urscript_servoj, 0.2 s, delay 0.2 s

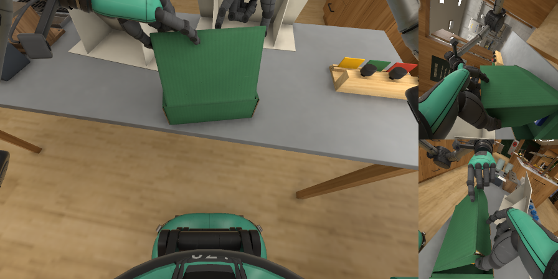R joints 87 33 -49 80 106 -87 -30, 558 -65 190, -21 20 -96, 20 97 16, 48, tips 12 1 124, 22 93 126, 6 35 72, -10 34 66, -20 35 59. L joints 58 43 -23 115 96 -71 -55, 515 74 200, 41 -38 -83, 16 92 -35, 53, tips 12 1 124, 23 -98 124, 5 -36 72, -9 -33 66, -20 -35 59. Torso joints 140. Base. Head 0 47. Camera 188 0 395, 46 0 -89, 0 -100 0
servoj([1.5179, 0.5723, -0.8497, 1.3981, 1.8501, -1.5125, -0.5230]) # right
rq_move(128) # right
set_thumb([0.012, 0.001, 0.124]) # right
set_index([0.022, 0.093, 0.126]) # right
set_middle([0.006, 0.035, 0.072]) # right
set_ring([-0.010, 0.034, 0.066]) # right
set_little([-0.020, 0.035, 0.059]) # right
servoj([1.0153, 0.7438, -0.4025, 2.0057, 1.6753, -1.2449, -0.9571]) # left
rq_move(115) # left
set_thumb([0.012, 0.001, 0.124]) # left
set_index([0.023, -0.098, 0.124]) # left
set_middle([0.005, -0.036, 0.072]) # left
set_ring([-0.009, -0.033, 0.066]) # left
set_little([-0.020, -0.035, 0.059]) # left
set_torso([0.140])
set_base([0.000, 0.000, 0.0000])
set_head([0.0011, 0.8188])

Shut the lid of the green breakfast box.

servoj([1.5583, 0.4602, -0.9086, 1.1687, 1.8240, -1.5810, -0.5573]) # right
rq_move(168) # right
set_thumb([0.013, 0.004, 0.124]) # right
set_index([0.022, 0.090, 0.127]) # right
set_middle([0.006, 0.036, 0.073]) # right
set_little([-0.020, 0.036, 0.060]) # right
servoj([0.9893, 0.7102, -0.4220, 1.8998, 1.6635, -1.2111, -0.9337]) # left
rq_move(163) # left
set_thumb([0.010, -0.004, 0.125]) # left
set_index([0.014, -0.090, 0.125]) # left
set_middle([0.008, -0.033, 0.073]) # left
set_ring([-0.010, -0.033, 0.066]) # left
set_little([-0.019, -0.035, 0.059]) # left
set_head([0.0029, 0.8180])
